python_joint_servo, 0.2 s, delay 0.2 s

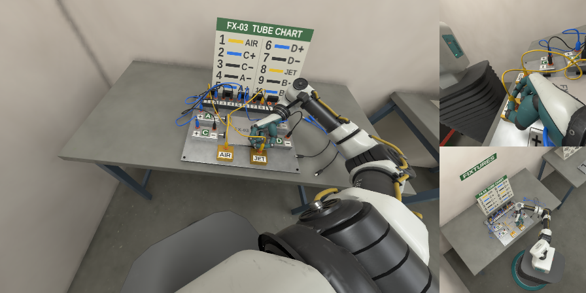R joints 14 69 98 139 -102 -19, 306 -320 61, -74 45 -49, 49 87 5, 2, tips 19 34 107, 19 57 108, 6 45 63, -10 43 56, -22 42 51. Torso joints 208. Base. Head -27 48. Camera 141 -40 487, 46 -30 -84, -45 -89 7
arm.servo_j([0.237, 1.207, 1.714, 2.427, -1.789, -0.329])
arm.gripper.move(0.002)
arm.move_thumb(0.019, 0.034, 0.107)
arm.move_index(0.019, 0.057, 0.108)
arm.move_middle(0.006, 0.045, 0.063)
arm.move_ring(-0.010, 0.043, 0.056)
arm.move_little(-0.022, 0.042, 0.051)
torso.move(0.208)
base.move(0.000, 0.000, 0.000)
head.move(-0.469, 0.838)

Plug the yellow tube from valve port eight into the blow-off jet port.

arm.servo_j([0.232, 1.198, 1.712, 2.416, -1.789, -0.334])
arm.gripper.move(0.000)
arm.move_thumb(0.019, 0.047, 0.100)
arm.move_index(0.021, 0.045, 0.101)
arm.move_ring(-0.010, 0.044, 0.055)
arm.move_little(-0.021, 0.041, 0.052)
